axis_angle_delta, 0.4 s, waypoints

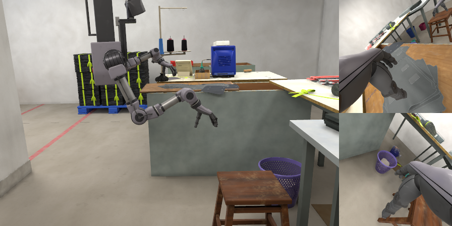R 553 -286 643, 0 0 -100, 100 0 0, 96, tips 15 -12 123, 26 105 124, 5 106 125, -16 106 122, -40 102 103. L 495 590 847, 15 -12 -98, -76 63 -19, 79, tips 15 0 124, 25 -94 125, 5 -94 125, -15 -95 121, -38 -94 107. Base. Camera 65 -1877 1147, 16 96 -25, 98 -18 -3

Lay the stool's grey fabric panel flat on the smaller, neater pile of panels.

right position: 0.0 0.0 0.0; thumb: 0.0 0.0 0.0
left position: 1.6 -6.8 5.3; rotation: -0.91 -0.39 -0.16 0.2; gripper: 8.0; thumb: 0.0 0.1 0.0; index: 0.0 0.0 0.0; middle: 0.0 0.0 0.0; ring: 0.0 0.0 0.0; little: 0.0 0.0 0.0
base: 0.0 0.0 0.0
